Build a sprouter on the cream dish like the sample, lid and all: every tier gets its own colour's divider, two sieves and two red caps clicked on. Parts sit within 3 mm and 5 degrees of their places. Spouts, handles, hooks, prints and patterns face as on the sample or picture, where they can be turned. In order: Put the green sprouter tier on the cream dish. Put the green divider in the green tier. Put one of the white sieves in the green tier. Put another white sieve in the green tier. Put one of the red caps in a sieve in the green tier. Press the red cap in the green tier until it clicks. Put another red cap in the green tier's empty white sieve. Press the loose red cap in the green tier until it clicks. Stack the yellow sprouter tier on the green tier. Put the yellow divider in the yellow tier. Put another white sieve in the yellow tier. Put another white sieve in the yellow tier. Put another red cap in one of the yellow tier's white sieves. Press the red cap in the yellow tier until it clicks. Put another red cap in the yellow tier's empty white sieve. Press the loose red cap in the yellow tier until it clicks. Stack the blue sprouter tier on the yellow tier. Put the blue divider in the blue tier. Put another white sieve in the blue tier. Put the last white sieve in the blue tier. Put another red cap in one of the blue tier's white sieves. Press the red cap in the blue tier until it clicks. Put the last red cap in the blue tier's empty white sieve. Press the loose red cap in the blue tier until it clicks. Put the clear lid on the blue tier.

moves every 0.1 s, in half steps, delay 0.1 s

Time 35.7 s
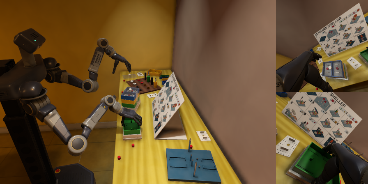C527 R485680494514599504599486508096t515484620i521605625m504601625r488601622l472597606e418660423 L466614561500600500402500478096t515512623i521394624m504394625r488393622l472396602e413629533

R498502502500500500500t500499499m500502500r500502500
Rt500498499i500503499m500503500r500503500l500502499
Rt497497498i500505498m500505500r500505500l500504498
Rt499497499i500505498
Rt500499499i500503498
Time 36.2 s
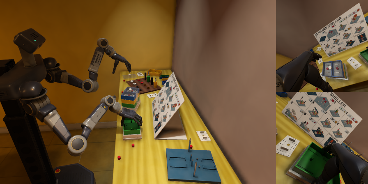C527 R485680494514599504599486508096t514481619i521608623m504605626r488605622l472598606e418660423 L466614561500600500402500478096t515512623i521394624m504394625r488393622l472396602e413629533

Rt502501501i500506497m500507497r500507496l499507496
Rm500507496l500511493
hold
R498496500i500505497r500502499l500508495 L496500499
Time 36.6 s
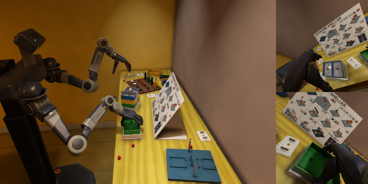C527 R485680494514599504599486508096t515482619i521610622m504612623r488612618l472604602e418660423 L466614561500600500402500478096t515512623i521394624m504394625r488393622l472396602e413629533

R498484500 L483506494500502500500e492506480
R498470500 L468516487500504500500e483508457
R496462501 L448528476500508500500e468512430
R495456505 L431538469500512500500e456518419
